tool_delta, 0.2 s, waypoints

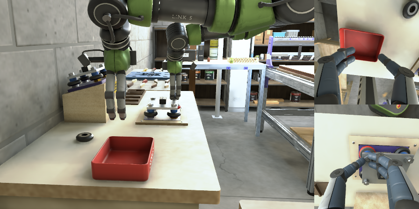R 67 220 1042, 1 100 -1, 7 -1 -100, 5, tips 0 -11 144, 12 11 146, -12 11 146. L -88 159 608, 0 100 0, 1 0 100, 54, tips 0 36 145, 12 -35 146, -12 -35 146. Base. Camera 291, 0 24 97, 100 0 0

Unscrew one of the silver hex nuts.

R500500501502500431495t500513495i500490496m500491497 L500500500500500500501t500500500i500500500m500500500 B500500500
